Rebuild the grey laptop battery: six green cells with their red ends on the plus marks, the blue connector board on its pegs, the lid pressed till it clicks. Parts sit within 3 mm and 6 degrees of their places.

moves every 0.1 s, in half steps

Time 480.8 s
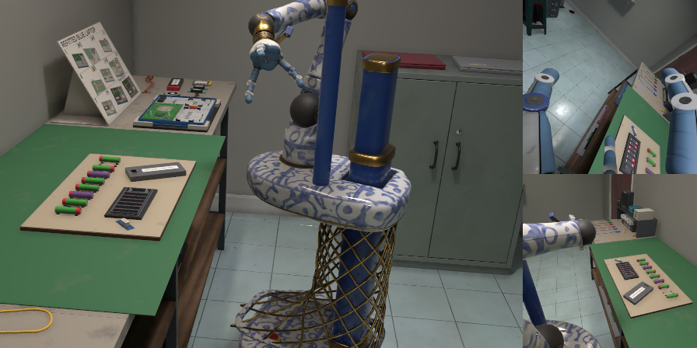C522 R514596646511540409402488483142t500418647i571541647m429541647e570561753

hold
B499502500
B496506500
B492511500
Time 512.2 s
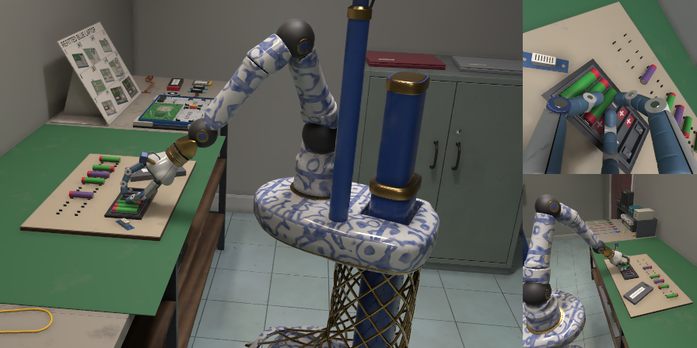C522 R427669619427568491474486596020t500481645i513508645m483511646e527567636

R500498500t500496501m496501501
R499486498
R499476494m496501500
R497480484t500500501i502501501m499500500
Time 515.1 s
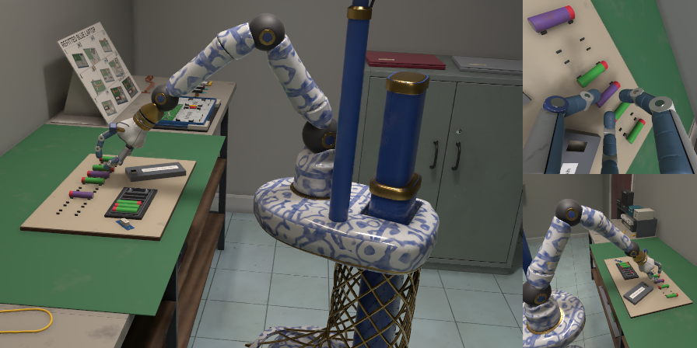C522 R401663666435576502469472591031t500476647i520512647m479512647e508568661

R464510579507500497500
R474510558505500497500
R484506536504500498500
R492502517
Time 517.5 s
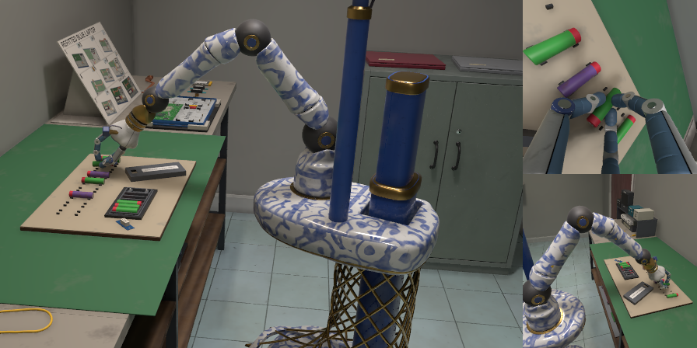C522 R396667678437578505469469590013t500485646i510506644m486510646e502572666

R532454445494500501500
R544474424490500502500t500505498
R550488408487500501500t500504499i502501501m503495498
R555496401487500501500
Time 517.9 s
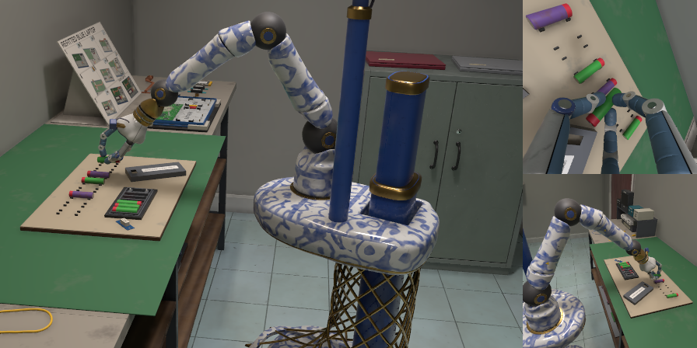C522 R404660663436577500469474591014t500484647i511506645m485510647e511567660

R556502403487500501500t500504498i500499500
R556506403487500501500i499499499
R556510403487498501500
R554512404487498501500
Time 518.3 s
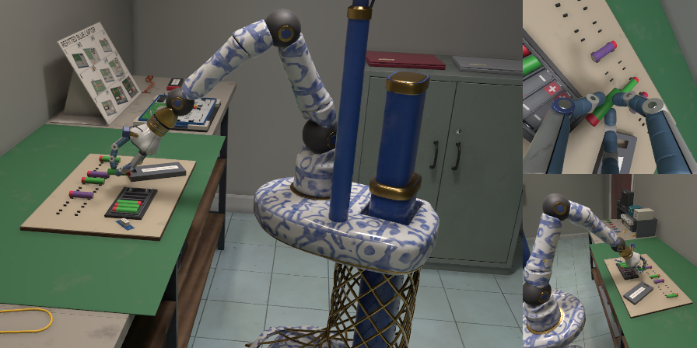C522 R416661643435576493469482593014t500484646i511506645m485510647e520564653

R553516409487500501500
R548516418489500501500i500501501m503495498
R536512439491500500500
R522506461
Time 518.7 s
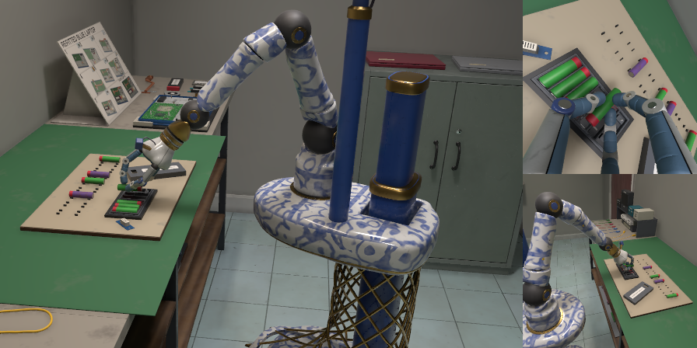C522 R426664626434574488469489595015t500484646i511507645m485509647e525563647

R511504482
R504502494500498500500
R500500500
hold
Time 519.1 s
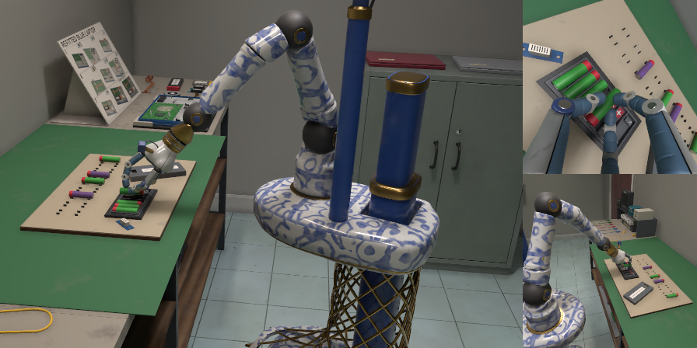C522 R427665624434574487469489594015t500484646i511507645m485509647e526564646

hold
R500506500500502504500
R500516500500504509500t500503499i500499499m502496498
R502522499502504508500t500501500i500500499m501499500
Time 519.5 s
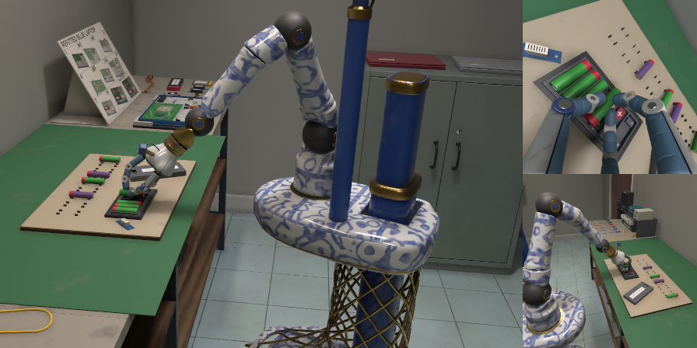C522 R427667624432572488471488595015t500484647i511507645m485509647e525564645

R502518499t500499500i501500500m499500500
R500508500t500499500i502501501m499501500
Rt500498500i502502501m498501500
Rt500497500i503502501m498501500
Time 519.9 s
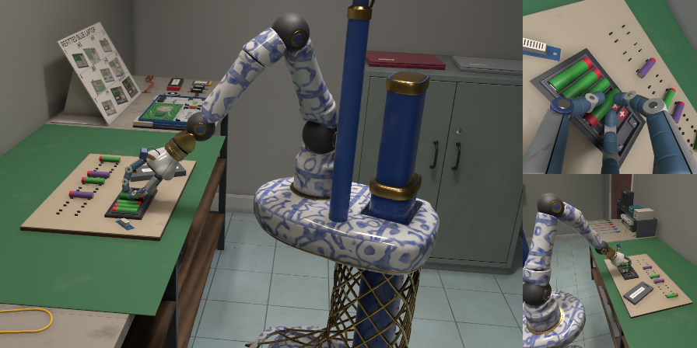C522 R427669624431571489471487595019t500483647i513508646m483511647e524565644

Rt500496500i503502500m497501500
Rt500495500
Rt500495500i502501500
Rt500495501
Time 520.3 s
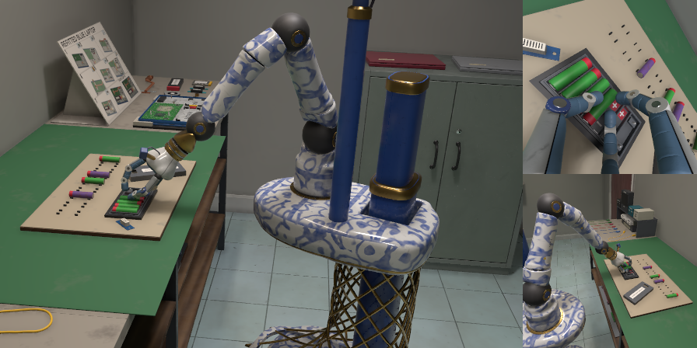C522 R427669624431571489471487595023t500481645i515509646m481512647e524565644

hold
hold
Rt500495502
hold
hold
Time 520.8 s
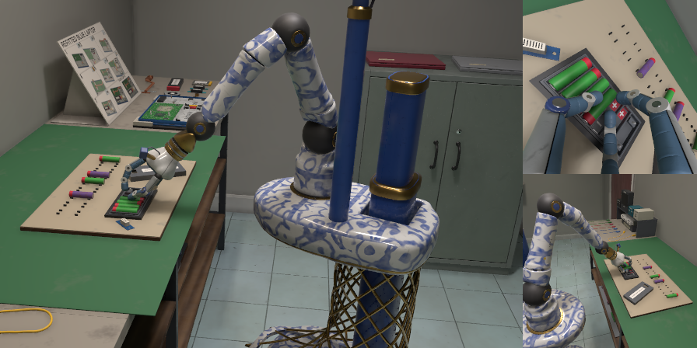C522 R427669624431571489471487595024t500480646i516509646m481512647e524565644

R501498497t500495502
R501486497
R499476494t500494502m501500500
R495480485t500499501i501501500
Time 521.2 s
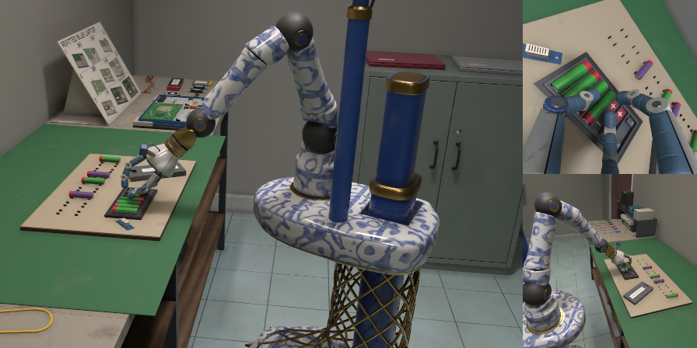C522 R427666623431571488471488595028t500475647i516510646m481512647e526564644

R493492475t500502500i502501501m501499500
R495512480t500503499i502501501
R497522493i502501501
R499526503
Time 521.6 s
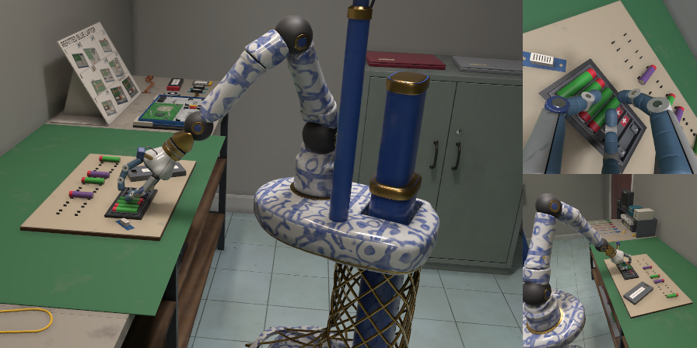C522 R426668620431571489472487595023t500478647i518511647m488511645e526566640

R500526500m495500501
R501518497m491501503
R501512497m486501505
Rm483501507
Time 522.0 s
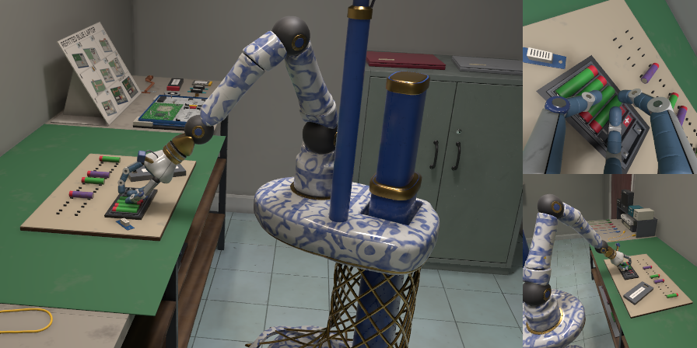C522 R426669620430571489472487595021t500479646i518511647m494513641e524566640

Rm480501508
R499506498m478501508
R499496498m475501509
R496484502t500498500i502501500m472501507
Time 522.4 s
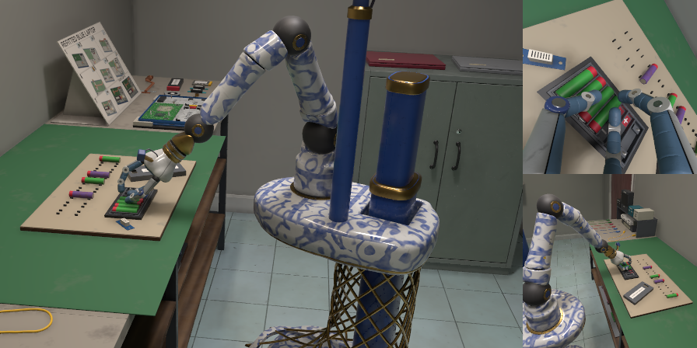C522 R426668620431571489471487595024t500478647i518511647m488514645e524566640

R488472512502500499500m472501506
R475466527504500498500m474499504
R455470545510500498500m487498501
R437478565514500496500i501500500m509498498
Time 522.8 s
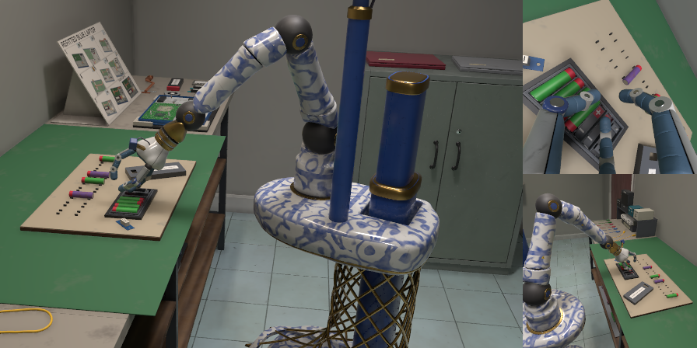C522 R419662627432573492471483594041t500477646i520512647m463512650e525566641

R430490572514498496500m516499497
R430498577514500496500
R430502577515500495500m508500498
R432506572515500495500
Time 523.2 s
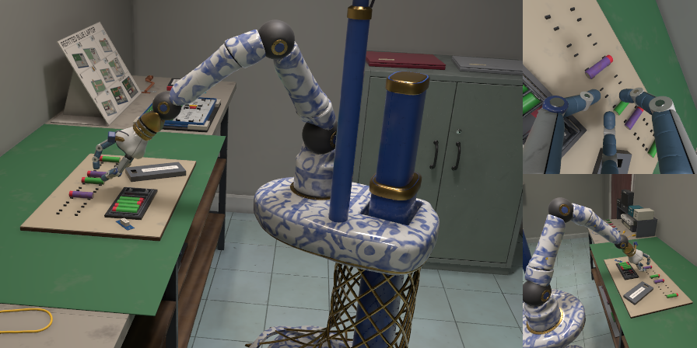C522 R404662643435576500469474592032t500477646i520512647m479512647e515570643

R438510566514500496500
R447512558510500498500
R461508540508500498500
R477506526
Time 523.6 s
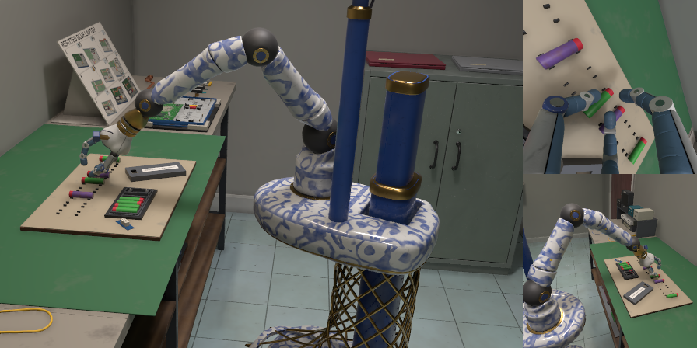C522 R394664654437577505469469590031t500477646i520512647m480512646e505575645

R490502511
R497500504
hold
hold
R501510502502500499500
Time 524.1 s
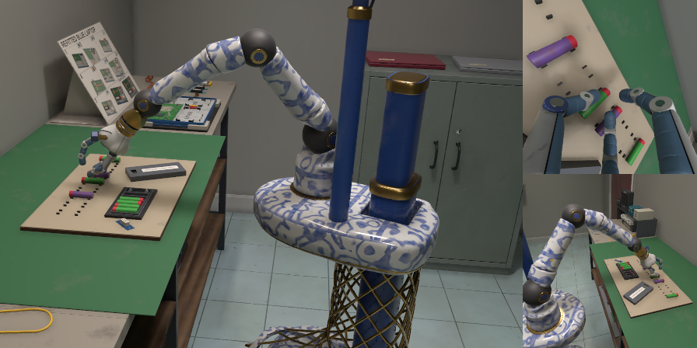C522 R394664654436577505469469590031t500477646i520512647m480512646e504576646

R501522502
R499528503
R499528503
R500526500
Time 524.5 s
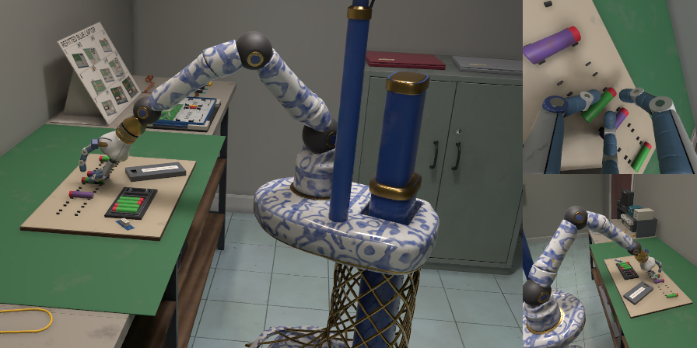C522 R394670655437577506469468589031t500477646i520512647m480512646e502578646

R500520500t500502500i497498500m502499500
R502512499t500505500i495497500m504497500
R503506501
R501504502t500504500i495497499m503498500
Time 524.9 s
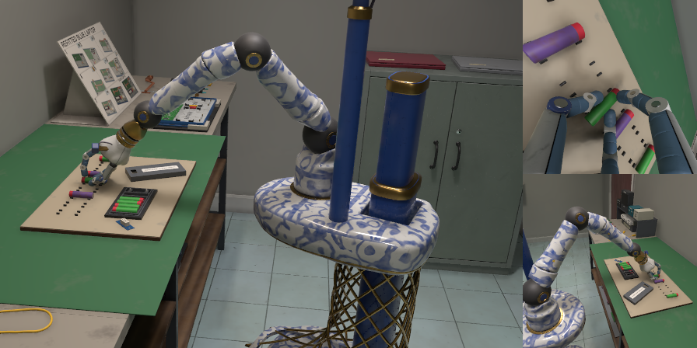C522 R394672654437577505469468589022t500481646i516509647m483510646e500578646

Rt500504500i496498499m504498500
Rt500504500i497498500m504498500
Rt500501500i497499499m503498499
R499500503t500503498i494497497m506495496
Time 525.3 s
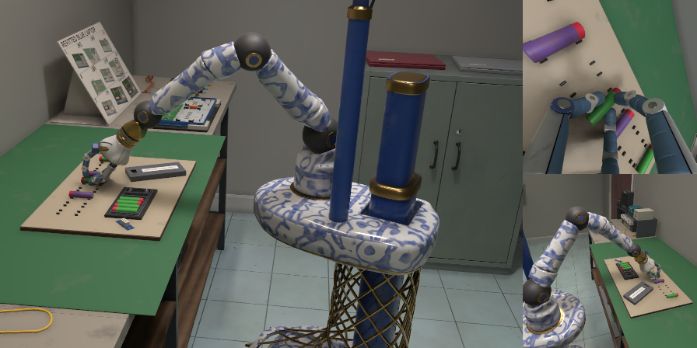C522 R394672654437577505469468590016t500483647i512507646m485509647e500578646

R499490503t500504497i494496496m507495495
R500478500t500507497i493496497m508494496
R506458495498500501500t500505498i499499500m504496498
R516446488496500502500i501501501
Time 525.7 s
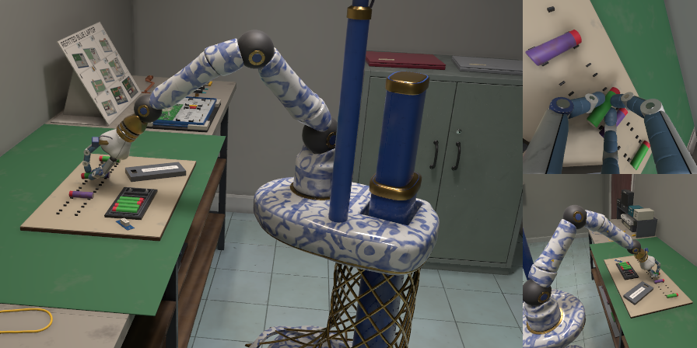C522 R395666654436577505469469590012t500484646i509505644m486509646e503577646

R536452474494500501500i502501501m504495498
R556468459489500501500t500504499i503501502m502495499
R570484447486500502500t500503499
R578496444483500501500t500504499i498499500m503494498
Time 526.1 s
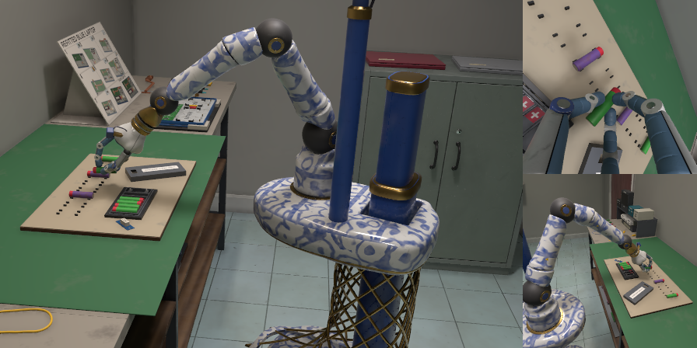C522 R407661645435576498469476592015t500484646i511506646m485509647e513569646

R577508442483500501500i497498498m505494497
R577514442483500501500t500505498i496498498
R572516446485500500500i498499499
R563516455487500501500t500503499i501501501m503496498
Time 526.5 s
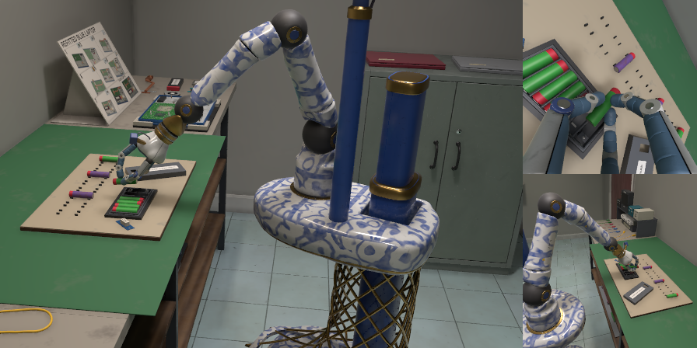C522 R422663633434574490470486594013t500484646i509505645m485509647e523564650

R544512466491500500500i502502501
R529508478
R515504489497500499500t500504498i500500499
hold
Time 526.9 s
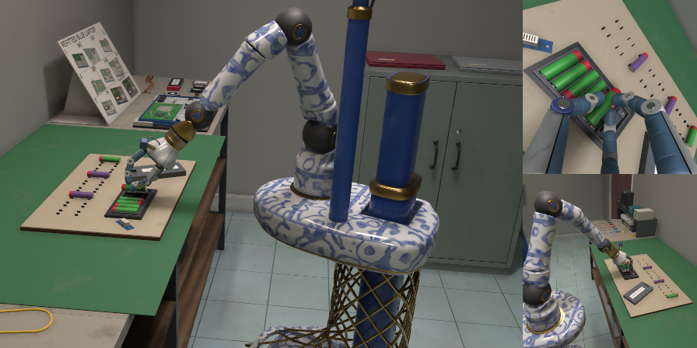C522 R427665629434574488470489595014t500483646i510506645m485509647e526562650

hold
hold
R500504500499500503500
R502508499501502506500
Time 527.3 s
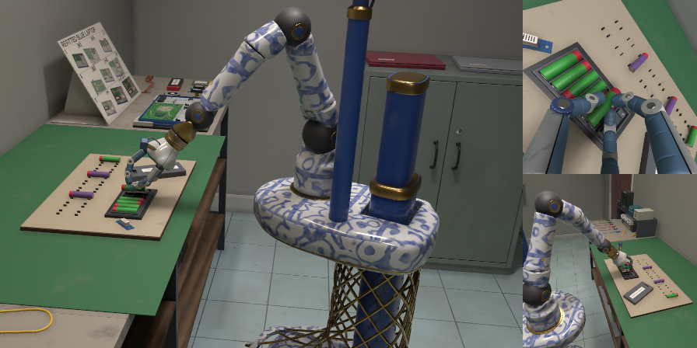C522 R427665629433573487470489595014t500484646i509505644m485509647e525562651

R502514499502502510500
R504516498502502510500t500503499m503497498
R503516501501502506500t500501499m501499499
R502514499499502503500t500499500m499500500
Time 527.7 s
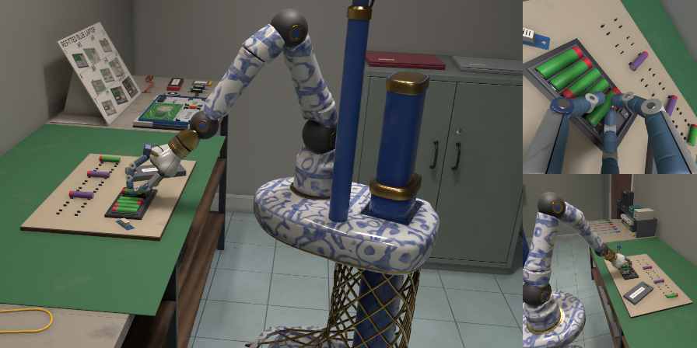C522 R428668629429569489472486595014t500483646i509505644m485509647e523563650

Rt500498500i501501500m499500500
Rt500498500i502501500m498501500
R500498500t500497500i503502500m497501500
Rt500496500i503502500m497501500
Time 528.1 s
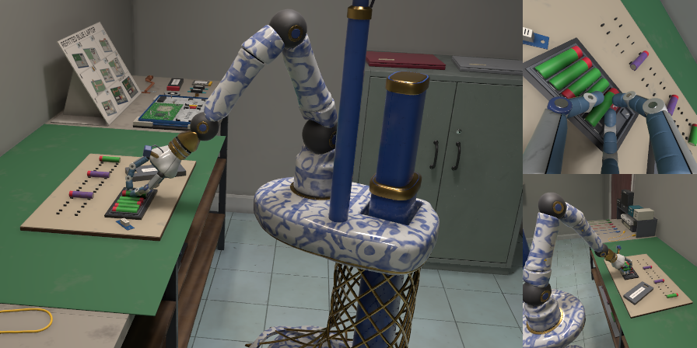C522 R428669629429569489473486595018t500481646i511507644m483510647e523564650

Rm497501500
Rt500496500m497501500
Rt500497501m497501500
R500492500t500497501
R501482497t500497502
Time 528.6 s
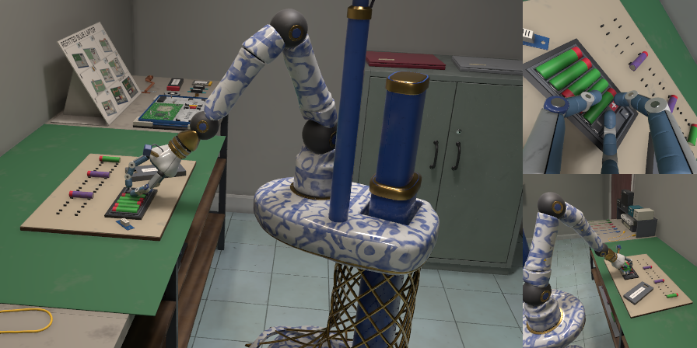C522 R428668629429569489473487595024t500478646i513508644m480511646e523563650

R497476488t500499501i502501501m500500501
R495480480t500501500i504502501m501499500
R495498480i505502502m502499500
R496512486i504502502
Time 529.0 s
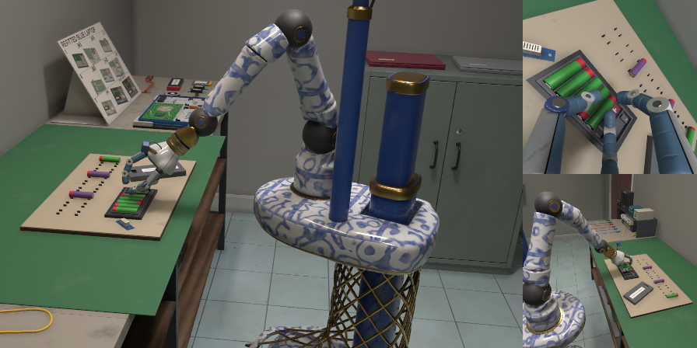C522 R427665625429569489473487595026t500478647i517509646m481511647e526563648

R497520495
R499520498
R502522499
R499522498m494499502
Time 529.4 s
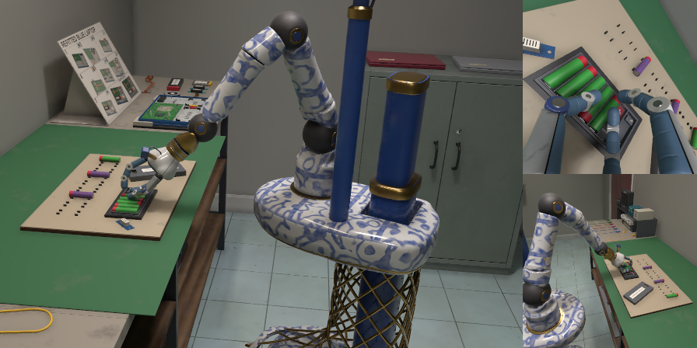C522 R427669625428569490473486595022t500478647i518510647m492512643e523564647

R499516498m490501504
Rm484499506
Rm481498507
Rm478498507
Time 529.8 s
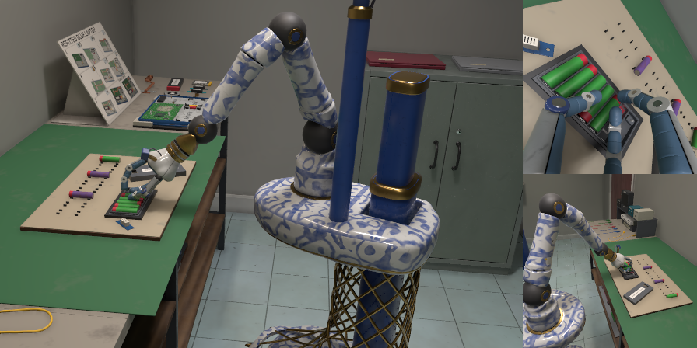C522 R427669625428569490473486595022t500479646i518510647m493513642e522565647

Rm476498507
Rm474498508
R498496496m472498508
R498482501t500498500i502502500m468499508
R491470519501500497500m468499506
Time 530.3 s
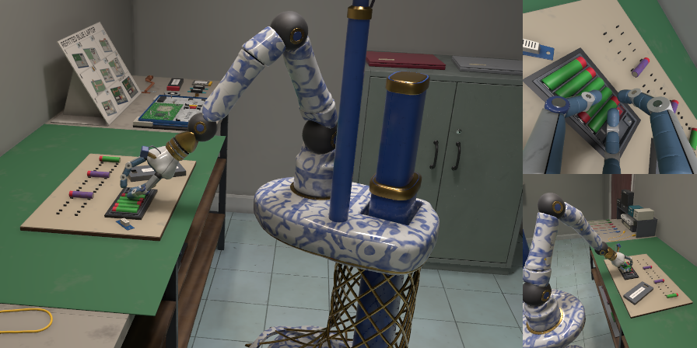C522 R426667625428569490473486595026t500478646i518511647m484512646e524564647

R483466543503500496500m473499504
R468474573507500497500m488501501
R459484596509500496500i501500500m512501498
R456492604509500496500m518500497
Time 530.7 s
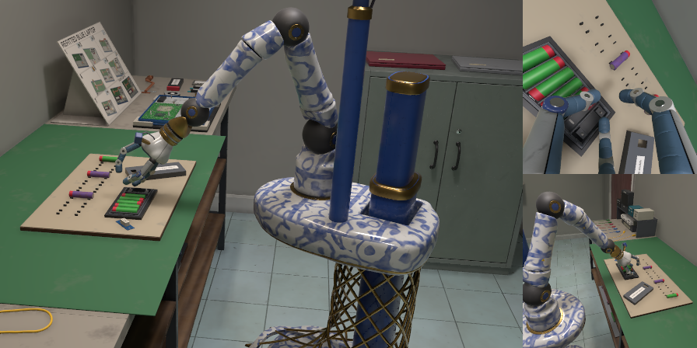C522 R421662639430571493472482594041t500477646i520512647m463512650e523563653

R456494604509500496500m516500497
R456496604509500496500
R458500604508502494500
R457502606508502494500
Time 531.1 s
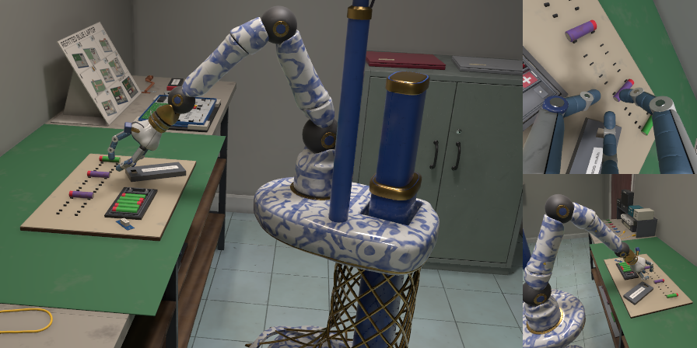C522 R411661661433574498472477593032t500477646i520512647m479512647e516564664

R456502604509500496500
R456506604509500496500
R458508604509500496500
R459510596510500498500
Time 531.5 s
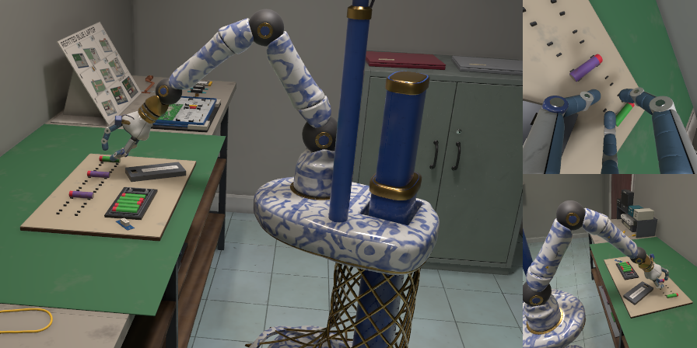C522 R403663682435576502471473592031t500477646i520512647m479512647e508568674

R463512590510502498500
R473510566
R482504542504500498500
R492502521
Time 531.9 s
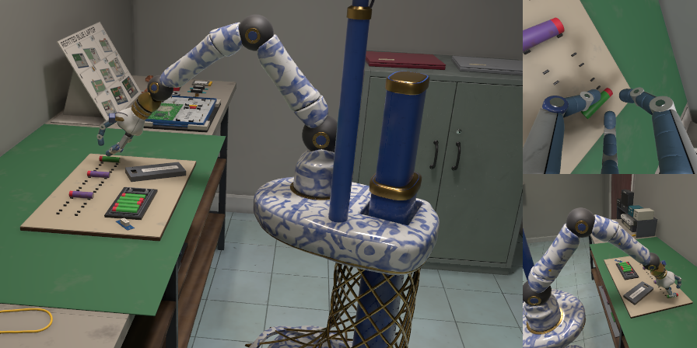C522 R396664697437577506471469590031t500477646i521512647m479512647e502572679

hold
hold
hold
R501508497
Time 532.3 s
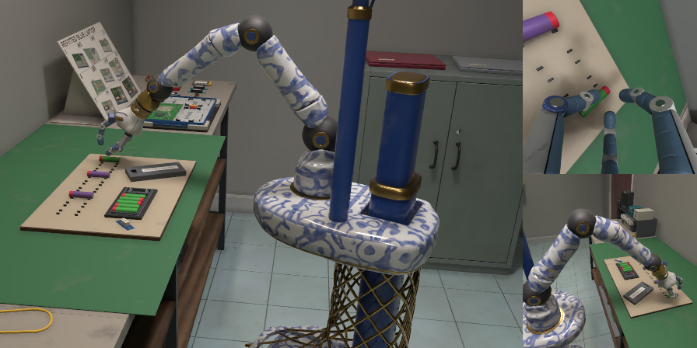C522 R396665698437577506471469590031t500477646i521512647m479512647e502572680

R500518496
R500526496
R501528497
R500524500
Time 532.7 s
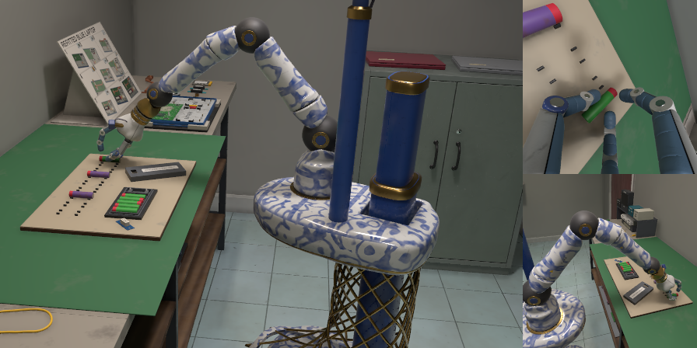C522 R396670697437577506471469590031t500477646i521512647m479512647e500574681

R500520500t500502500i498499500m503498500
R500512500t500504500i496498500m505497500
Rt500504500
R501504502t500504501i496497500m505497500
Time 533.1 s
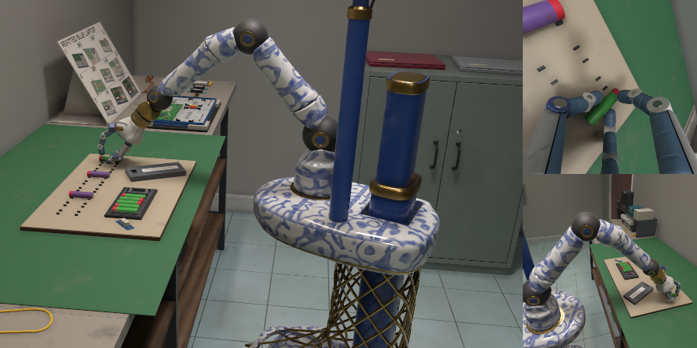C522 R396672697437577506471469590023t500481646i517510647m483510647e499575681

Rt500504501i496497500m505497500
Rt500504501i496497500
R499504503502502499500t500502498i497499498m504498497
Rt500505497i494497496m508495495
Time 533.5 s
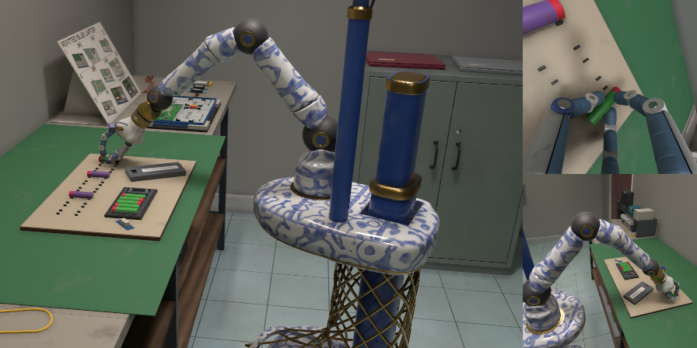C522 R396672697437577507471469590016t500483647i513507646m486509647e499575681

Rt500505496i494497496m508494495
R499500503t500506497m507493496
R501488502
R501474497t500506498i496498499
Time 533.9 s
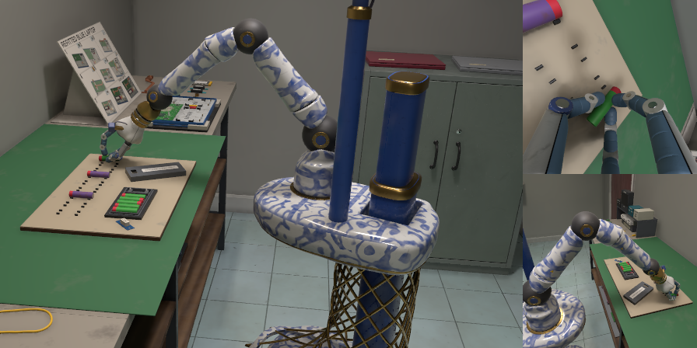C522 R396671697437577507471468590013t500483646i510506643m487509646e499575680

R504454489498500501500t500505498i499500500m505494497
R511446477t500504499i502501502m504494498
R525454451496500500500
R539470427492500502500m504493497
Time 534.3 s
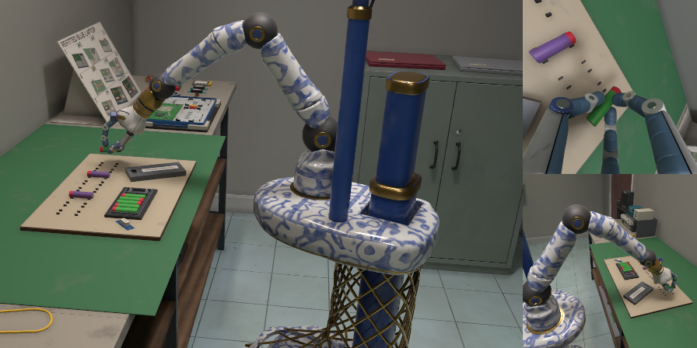C522 R400661690437577505471471591014t500483646i511506645m487509647e505570676

R545486413490500502500t500504499m502495498
R547494407489500501500i500500499
R547498403489500501500
R549502402489500501500
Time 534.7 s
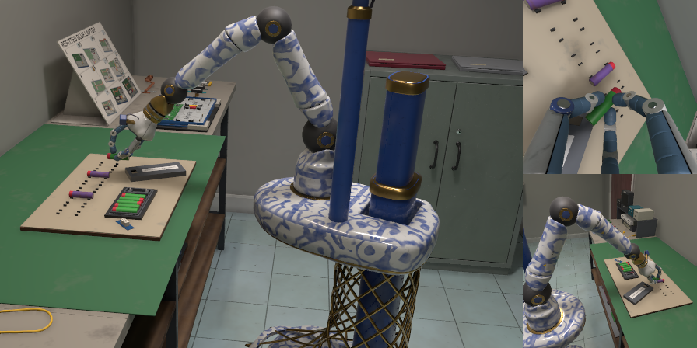C522 R410660670435576500472477593015t500483647i511506644m486509647e514564668

R549504406489500501500
R548508405489500501500
R548510405489498501500
R547512407489498501500
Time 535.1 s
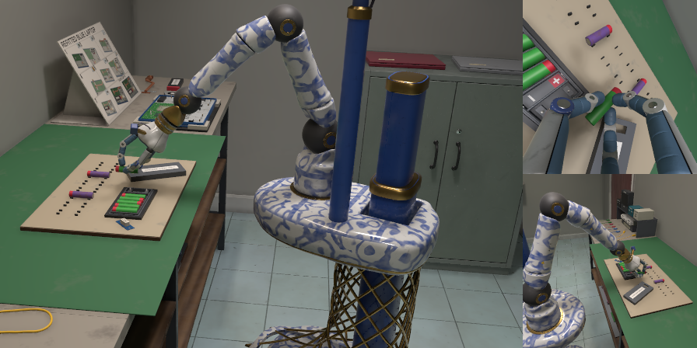C522 R420662650435576493472484595015t500483647i511506644m486509647e521562661

R545512413489500501500
R541512421491500500500
R530510442494500501500
R518506463496500500500
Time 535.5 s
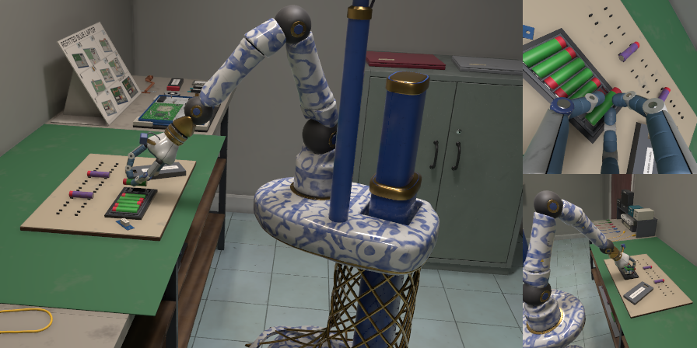C522 R427664636434575489472489595015t500483647i511506644m486509647e525561654

R509502482
hold
hold
hold
hold
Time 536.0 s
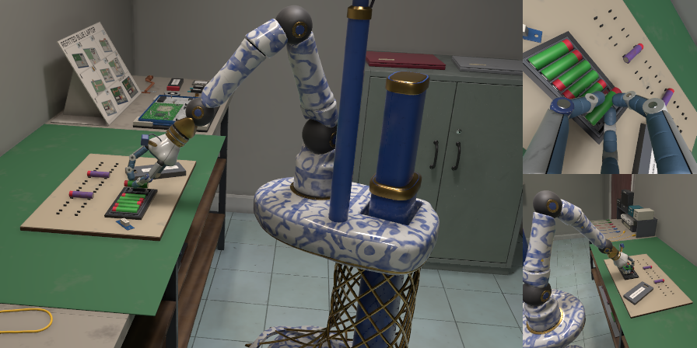C522 R428665634435575489472490595015t500483647i511506644m486509647e526561653

R500510500499498503500
R499520498500498504500t500503499m502496499
R498522501t500501499m501499499
R501518497t500499500m499500500
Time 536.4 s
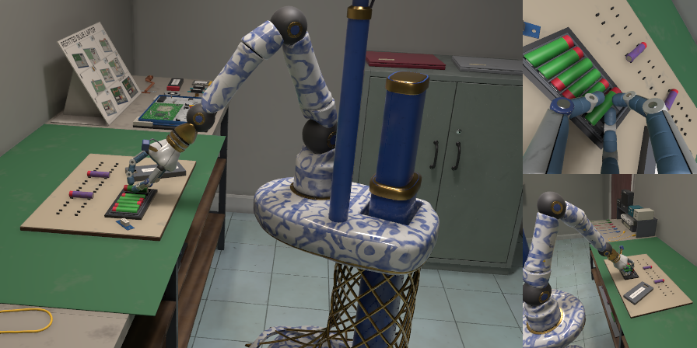C522 R428668634433574488471489595015t500483647i511506644m485509647e523562655

Rt500499500i501501500m499501500
Rt500498500i502501500m498501500
R500500500t500497500i503502500m498501500
Rt500495500m497501499
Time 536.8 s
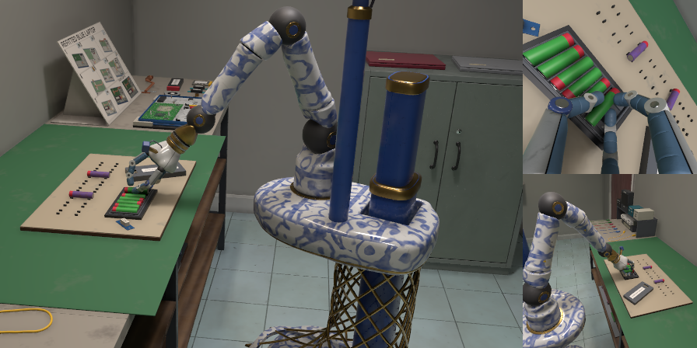C522 R428669634433574488471489595019t500482646i513507644m483511647e522563655

Rm498501500
Rt500495501
R500498500
R501490497t500495502
